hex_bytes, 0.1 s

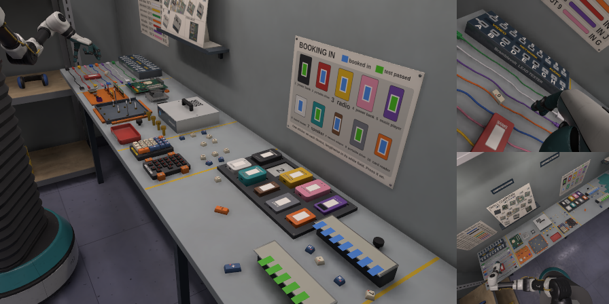R -725 521 1901, 1 100 0, 88 -1 47, 96, tips 15 -11 123, 23 102 125, 6 105 126, -10 40 66, -21 39 60. Base. Camera 634, 0 49 87, 100 -1 0

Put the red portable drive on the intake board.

80080080080080080000080080080080080080080080080080080080080080080081683780E
